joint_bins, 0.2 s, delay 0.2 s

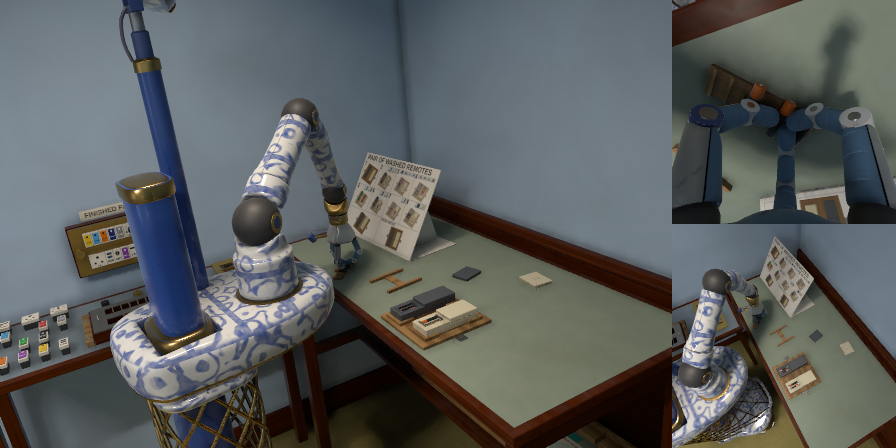R joints -33 52 4 99 -6 30 4, 444 281 10, 0 -1 -100, 79 61 0, 7, tips 0 -14 132, 8 7 131, -7 7 131. Torso joints 584. Base. Camera -424 -1153 760, 48 81 -34, 83 -55 -13

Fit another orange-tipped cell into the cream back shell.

128 124 128 129 128 131 128 0 128 128 128 128 128 128 128 128 128 128 128 128 128
